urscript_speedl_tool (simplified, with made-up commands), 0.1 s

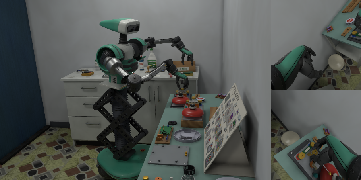R 306 572 1976, 0 100 1, 100 0 9, 15, tips 11 32 123, 23 60 124, 7 65 125, -10 40 59, -21 39 54. L 403 455 2264, 1 100 0, -83 1 55, 41, tips 15 -9 125, 15 -85 126, 6 -43 74, -10 -40 66, -21 -39 59. Base. Camera 648, -2 28 96, 100 7 0

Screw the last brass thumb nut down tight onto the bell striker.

right: speedl(in_tool([0.008, 0.002, 0.008, -0.02, 0.02, 1.36]), a=5)
right: rq_move(253)
right: set_thumb([0.007, 0.029, -0.020])
right: set_index([0.001, -0.021, -0.018])
right: set_middle([0.000, -0.016, -0.018])
right: set_ring([0.000, 0.000, 0.000])
right: set_little([-0.004, 0.003, -0.014])
left: speedl(in_tool([0.000, 0.000, 0.000, 0.00, 0.00, 0.00]), a=5)
left: rq_move(148)
left: set_thumb([0.000, 0.000, 0.000])
left: set_index([0.000, 0.000, 0.000])
left: set_middle([0.000, 0.000, 0.000])
left: set_ring([0.000, 0.000, 0.000])
left: set_little([0.000, 0.000, 0.000])
set_base([0.000, 0.000, 0.00])
